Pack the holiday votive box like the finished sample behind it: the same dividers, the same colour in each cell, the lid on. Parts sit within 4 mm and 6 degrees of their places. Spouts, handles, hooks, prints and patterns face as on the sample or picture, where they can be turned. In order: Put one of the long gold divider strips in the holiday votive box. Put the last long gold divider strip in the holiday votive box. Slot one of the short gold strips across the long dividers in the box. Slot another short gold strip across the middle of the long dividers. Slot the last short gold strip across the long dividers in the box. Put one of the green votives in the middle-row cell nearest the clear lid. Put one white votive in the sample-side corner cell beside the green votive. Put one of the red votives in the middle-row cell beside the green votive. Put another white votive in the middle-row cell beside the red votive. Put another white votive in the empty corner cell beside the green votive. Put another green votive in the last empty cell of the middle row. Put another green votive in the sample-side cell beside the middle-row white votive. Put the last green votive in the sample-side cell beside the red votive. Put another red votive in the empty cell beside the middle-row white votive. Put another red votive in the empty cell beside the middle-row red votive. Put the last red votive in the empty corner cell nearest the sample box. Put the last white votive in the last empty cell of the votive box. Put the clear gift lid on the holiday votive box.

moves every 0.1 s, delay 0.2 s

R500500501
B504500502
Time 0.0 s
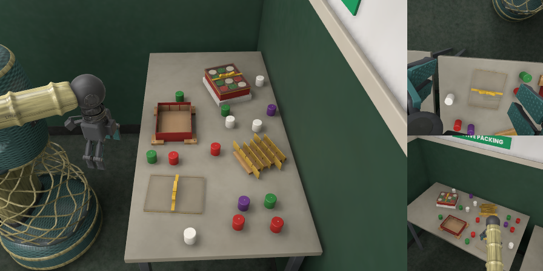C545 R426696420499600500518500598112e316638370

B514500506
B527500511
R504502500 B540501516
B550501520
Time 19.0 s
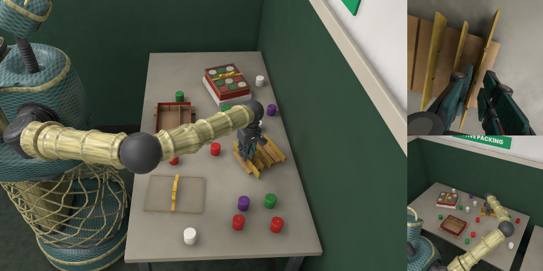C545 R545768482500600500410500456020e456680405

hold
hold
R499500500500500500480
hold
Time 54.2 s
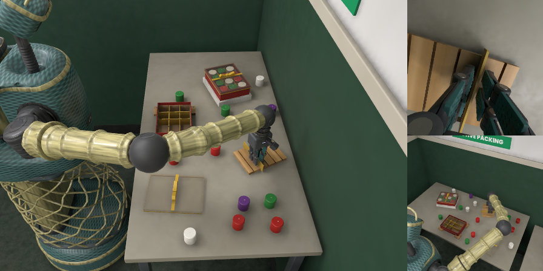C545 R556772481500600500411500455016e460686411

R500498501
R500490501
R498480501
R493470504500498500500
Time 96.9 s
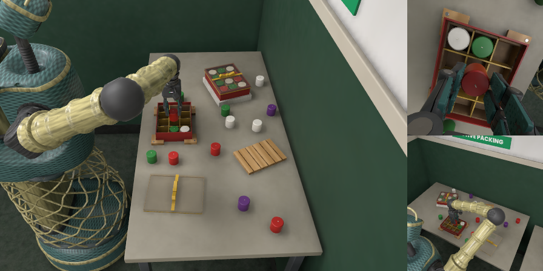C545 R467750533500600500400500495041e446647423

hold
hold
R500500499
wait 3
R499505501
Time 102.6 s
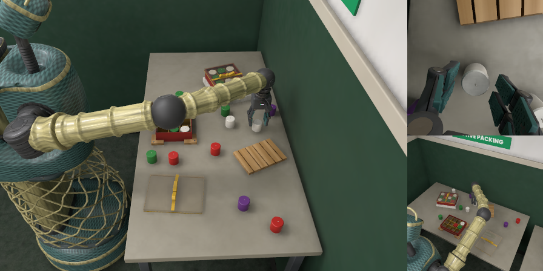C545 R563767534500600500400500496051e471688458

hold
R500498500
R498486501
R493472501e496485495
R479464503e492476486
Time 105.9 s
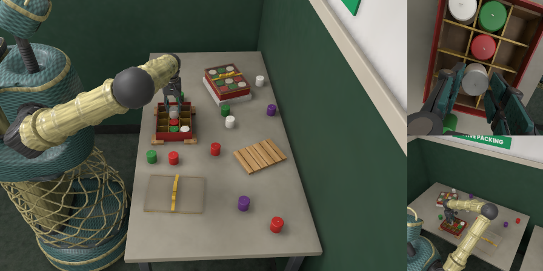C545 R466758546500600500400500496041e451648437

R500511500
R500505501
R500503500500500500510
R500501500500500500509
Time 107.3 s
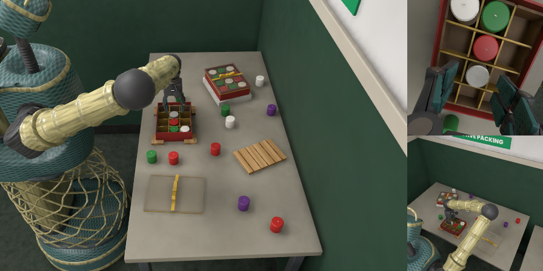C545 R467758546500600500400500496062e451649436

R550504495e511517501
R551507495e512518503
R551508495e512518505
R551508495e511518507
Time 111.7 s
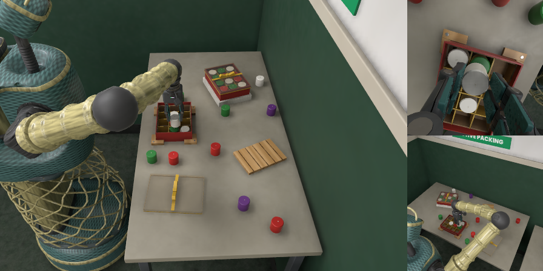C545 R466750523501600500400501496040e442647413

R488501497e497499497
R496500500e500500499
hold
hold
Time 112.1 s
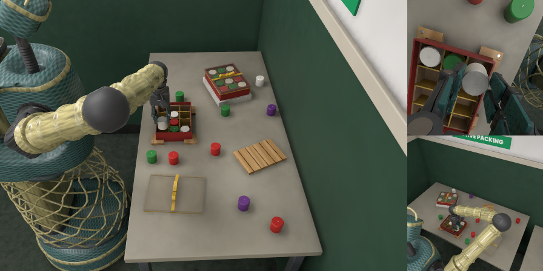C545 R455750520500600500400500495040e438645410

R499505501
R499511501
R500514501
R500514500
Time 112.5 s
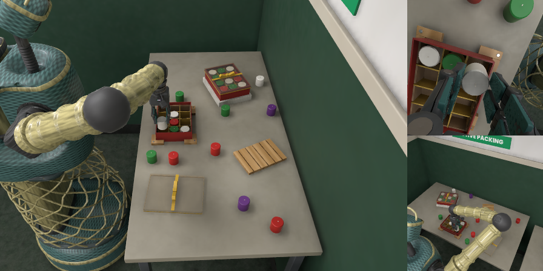C545 R455751520500600500400500495040e439645410

R500515500e506507503
R500514500e506507503
R500512500e505505503
R499509500e504503502
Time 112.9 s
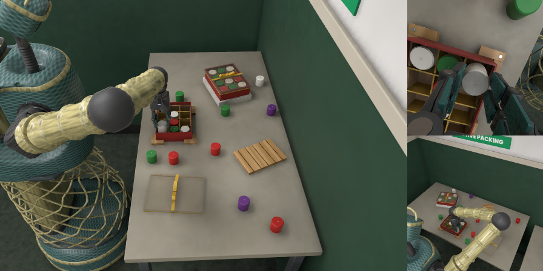C545 R455756520500600500400500495040e441647412

R499506500e502502502
R500503500500501500510e501501501
Re501501501
R500500501
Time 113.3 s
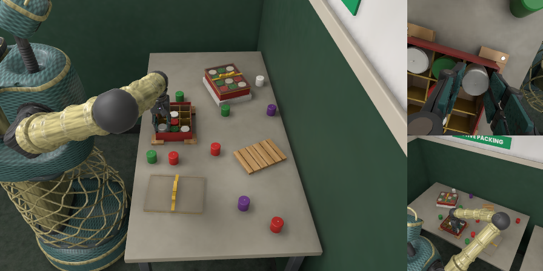C545 R455761520500600500400500495040e443649413

hold
hold
hold
R499490498
R498482493500500500512
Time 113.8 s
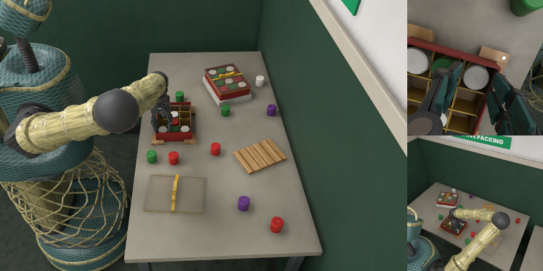C545 R455762520500600500400500496051e443649413

R494484479e484498475
R490492465e479502463
R489500456e476506456
R488504452e473509453
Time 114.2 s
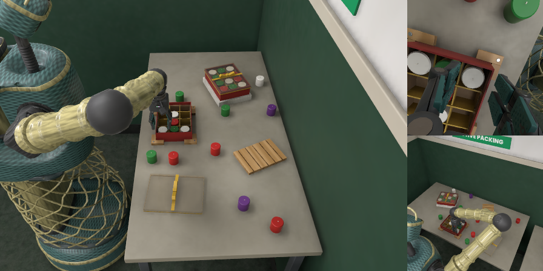C545 R454757516500600500400500496063e439647408

R487506453e472512454
R488507456e473514457
R491506465499499500500e478512467
R494504475e483508477
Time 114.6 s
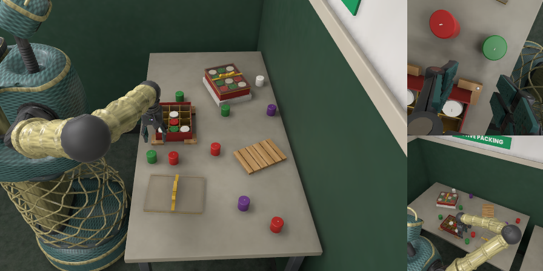C545 R449758496500600501400500496063e427651387

R497502488
R499501497
hold
hold
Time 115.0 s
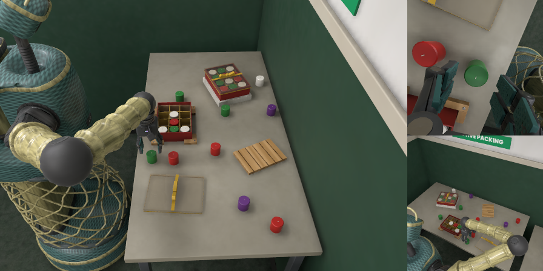C545 R446760485500600501400500495063e420655376

R499508500
R499515500
R500516501
R500512501
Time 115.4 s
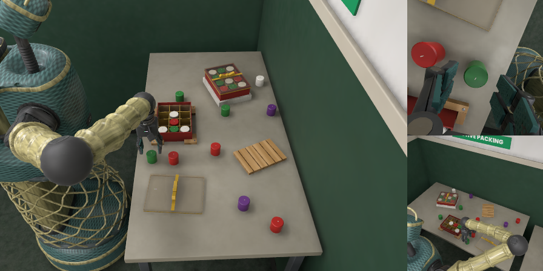C545 R446761485500600500400500495063e421655377

R499507500
R500502500
hold
R500499501500500500468
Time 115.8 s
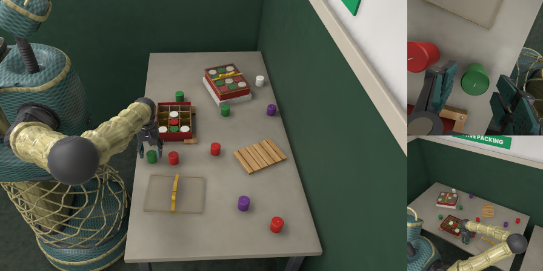C545 R446766485500600500400500495063e423657378

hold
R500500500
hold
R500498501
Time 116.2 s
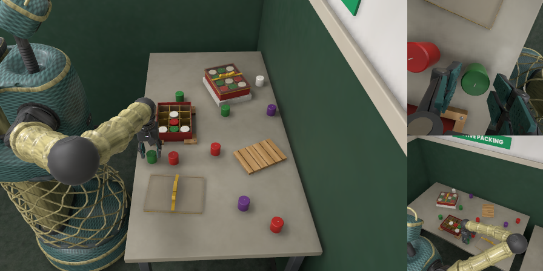C545 R446766485500600500400500495042e423657378

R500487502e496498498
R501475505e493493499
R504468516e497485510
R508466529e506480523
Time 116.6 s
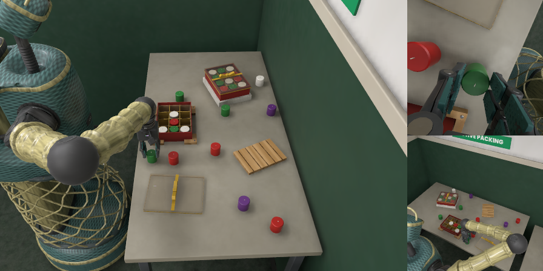C545 R446765485500600500400500495041e422656378

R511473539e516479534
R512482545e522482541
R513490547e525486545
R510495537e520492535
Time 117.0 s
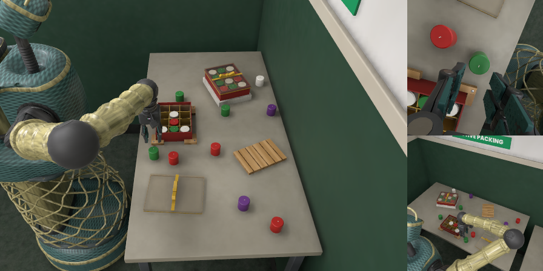C545 R448752493500600500400500495041e424648387

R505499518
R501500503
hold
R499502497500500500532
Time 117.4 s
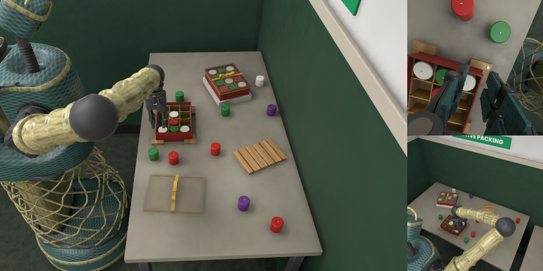C545 R453748511500600499400500495031e432644401

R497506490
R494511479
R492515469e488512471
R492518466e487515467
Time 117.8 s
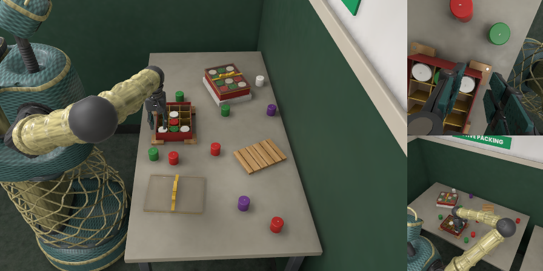C545 R453749510500600499400500495040e432645399

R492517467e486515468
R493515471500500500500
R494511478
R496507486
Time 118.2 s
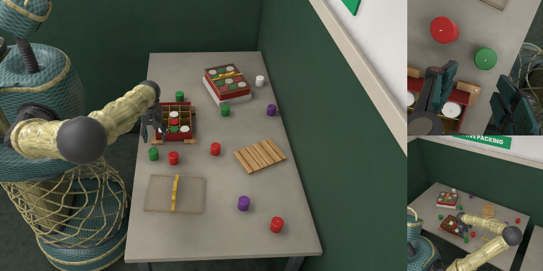C545 R449756495500600500400500495063e426651386

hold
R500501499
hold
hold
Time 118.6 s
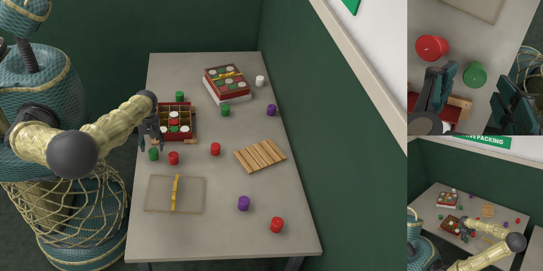C545 R447760488500600500400500495063e423653380

R500507501
R500514502
R500516502
R500512501e507507501
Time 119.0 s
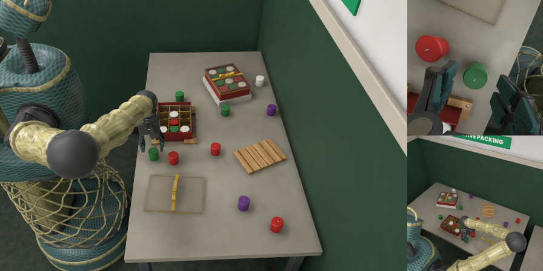C545 R447761488500600500400500495062e423654381

R500507500
hold
hold
R500499501500500500468
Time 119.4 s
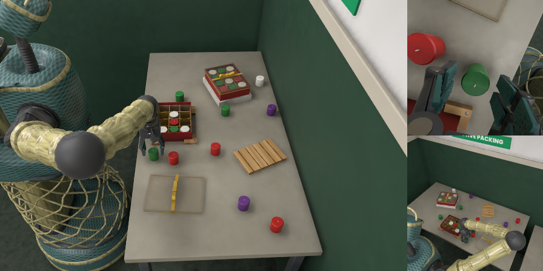C545 R448767488500600500400500495063e426656382

hold
hold
hold
R500498501
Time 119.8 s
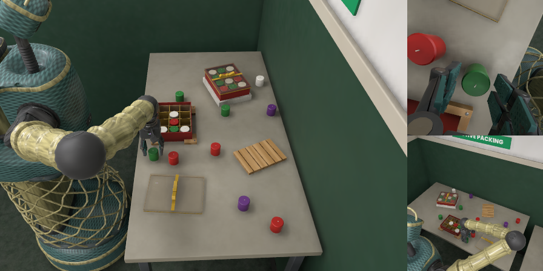C545 R448766488500600500400500495044e426656382

R500486503
R501472507
R505465519e498483512
R508466533e508481526
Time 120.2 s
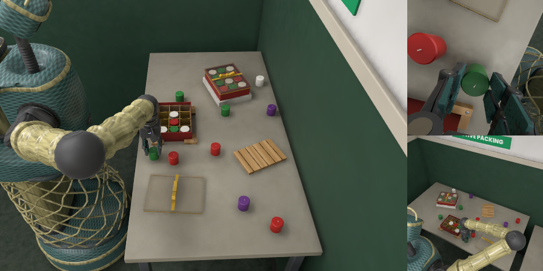C545 R448766488500600500400500495040e425655382

R512474544e518481538
R513483550e524485545
R514491552e526489549
R514495552e525492550
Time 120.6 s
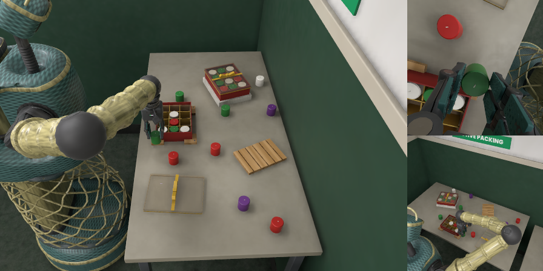C545 R451750501500600500400500495040e428647392

R514497553e524495550
R514498553e522498549
R515499553e520500549
R515499552e518501549
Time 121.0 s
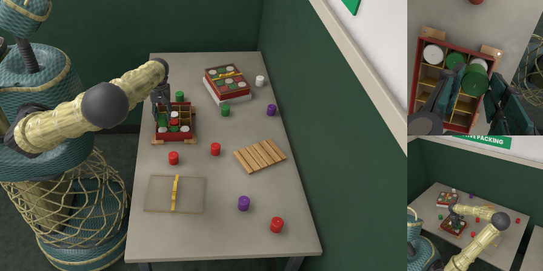C545 R457747524499600499400499495040e439643415

R514501551e517503548
R513504547e515506544
R510508535e512507534
R507510522e508506521
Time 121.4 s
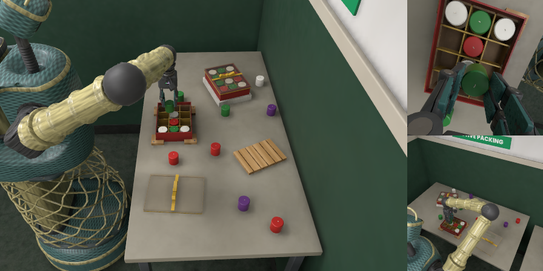C545 R463747547499600499400499495040e447643437

R504506509e504504509
R501502502e501502502
R500500500e500500499
hold
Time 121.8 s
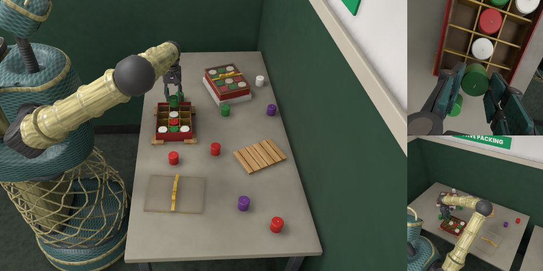C545 R466750558499600500400499495040e451645448

R500501500
R499505500
R499510501
R499516501
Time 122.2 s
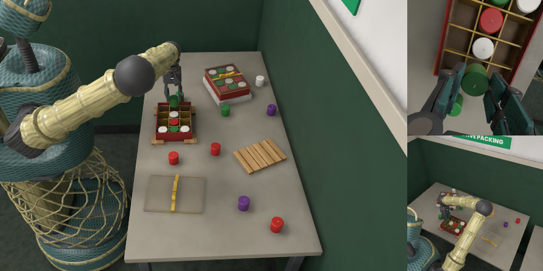C545 R466751558500600500400500495040e451646448

R500521500e507509505
R500523500e508510505
R500521500e506509505
R499516500e504507504
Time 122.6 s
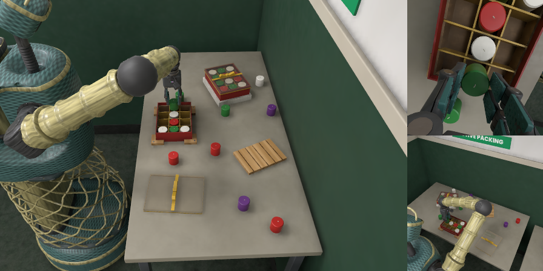C545 R465756558500600500400500495040e453648449

R500511500e503505503
R500506500e502502502
R500503500500500500510e501501501
hold
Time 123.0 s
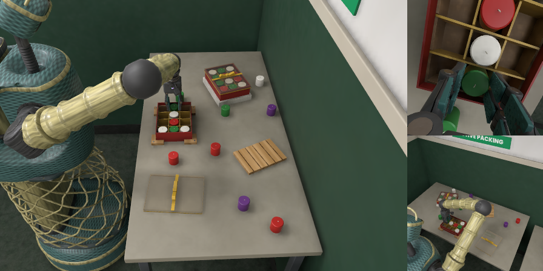C545 R465764558500600500400500495040e455651451

hold
hold
hold
hold
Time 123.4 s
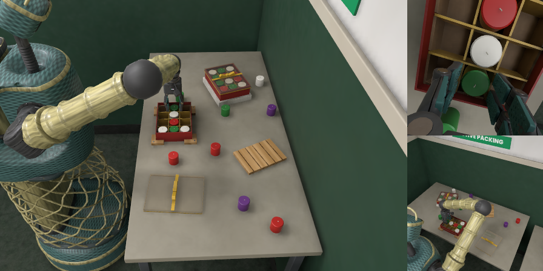C545 R466766558500600500400500495050e455651452

R500487500
R503474500500499500512e494491493
R512469501500496499500e496495490
R523475501500492500500
R535486501500487500500
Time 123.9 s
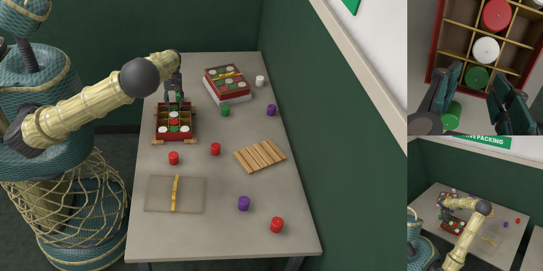C545 R467758558500600500400500494057e454649450

R544496501500484500500e512520498
R547503501499483500500e515526501
R548507502500483500500e515526504
R548508502500483499500e514525505
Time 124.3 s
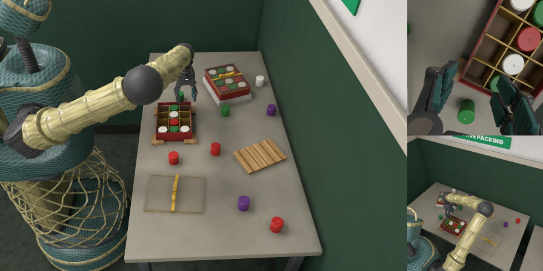C545 R480753559500600500403500477062e456653447

R548507501500483499500e513524507
R548508501500482499500e513525509
R548508502500482499500e512525511
R546508502500483499500e511524513
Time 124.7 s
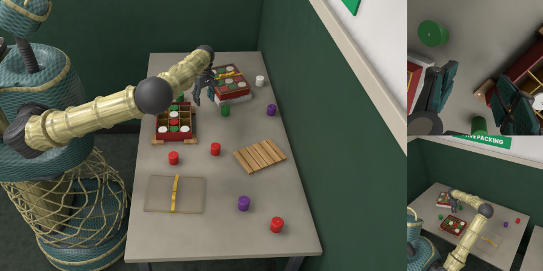C545 R504756559499600500413499450062e462665450

R543507502500485499500e509521514
R534506501500488499500e507517512
R524504502500491499500e504512508
R512501501
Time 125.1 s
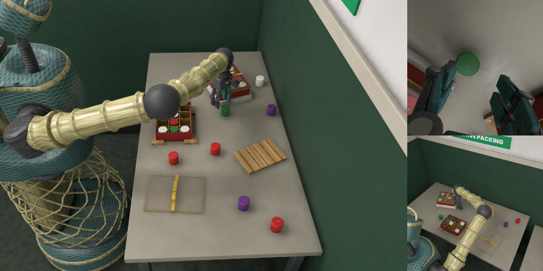C545 R523760560499600500428499431062e467675455

hold
hold
R500500500
R500502500
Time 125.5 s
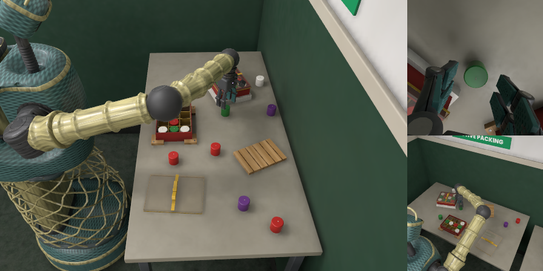C545 R527760560500600500432500427062e468679457

R499508500
R498514500
R499515500
R500512500
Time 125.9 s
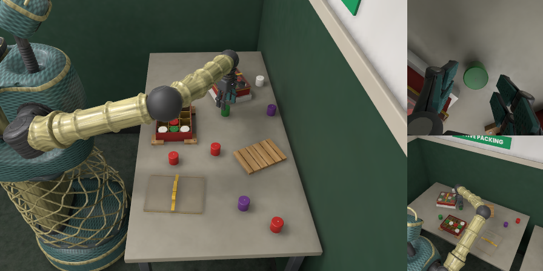C545 R527762560500600500432500427062e468679457

R500507500
hold
hold
R500499500500499500468
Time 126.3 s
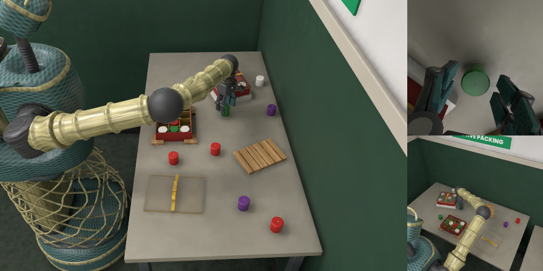C545 R527767560500600500432500427062e469681458

hold
hold
hold
R499498500
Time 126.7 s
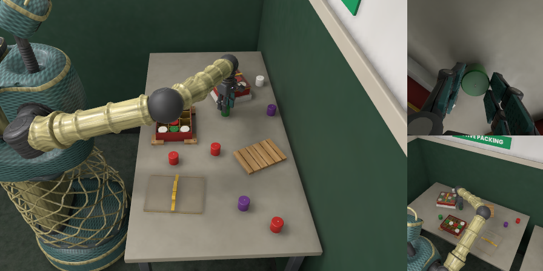C545 R527767560500600500432500426041e469681458

R494489499500498500500e498496494
R486479497500494500500e496490489
R475476493500489500500e494484482
R465479490500484500500e493484476
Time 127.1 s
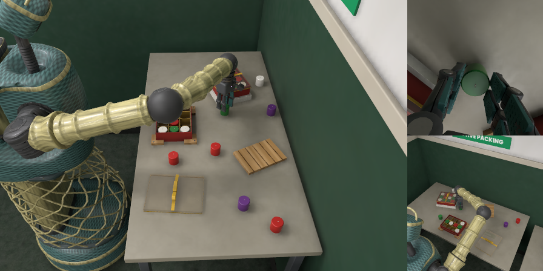C545 R525764560500600500434500425041e469680457

R461483489500482500500e492485475
R460486488499481501500e492488476
R460487489499481501500e493490477
R461489489500481501500e493491478
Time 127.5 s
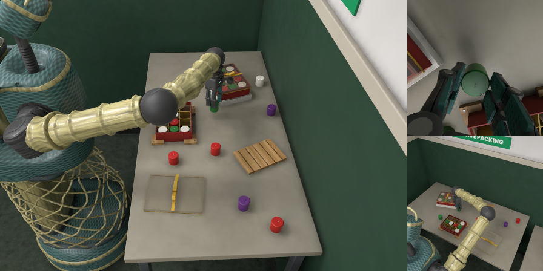C545 R511756555501600500454501411041e466673447

R460490489500481501500e493492479
R460490489499481501500e493494480
R461492489499482501500e493494482
R464495490500484501500e494497483
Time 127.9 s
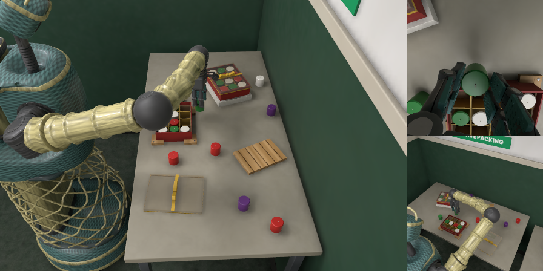C545 R496751551501600501477501403041e462669437

R473501492500487501500
R483506495499491501500
R491506498
hold
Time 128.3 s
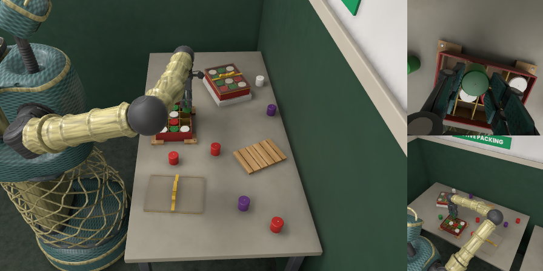C545 R480749546501600500502500400041e460667430

hold
hold
R500506501
R499511501
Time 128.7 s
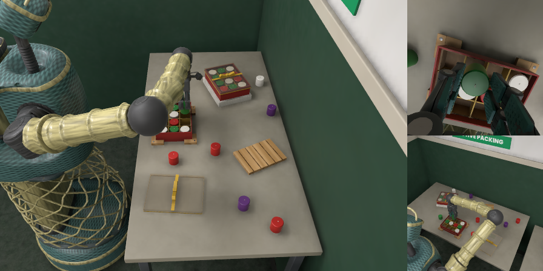C545 R479750546500600500504500400041e460667429

R499517500e505510500
R500520500
R501522501
R500521501
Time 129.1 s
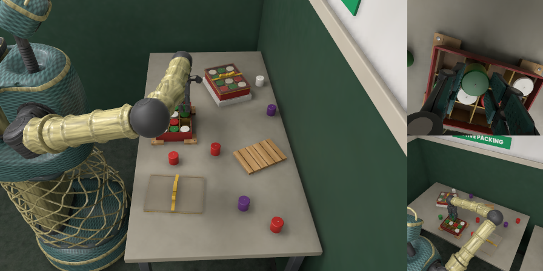C545 R478755546500600499504499400041e461670430

R499516500
R500511500
R500506500
R500503500500500500510e501505498
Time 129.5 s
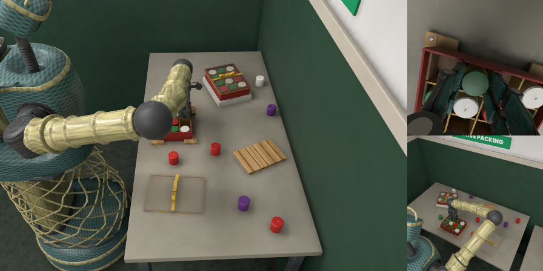C545 R478764546500600499504499400041e463673431

R500500500500500500509
hold
hold
hold
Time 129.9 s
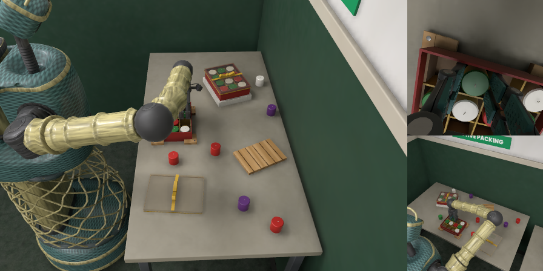C545 R479766546500600500504500400041e463675431

hold
hold
hold
R499487501
R499474504500500500512
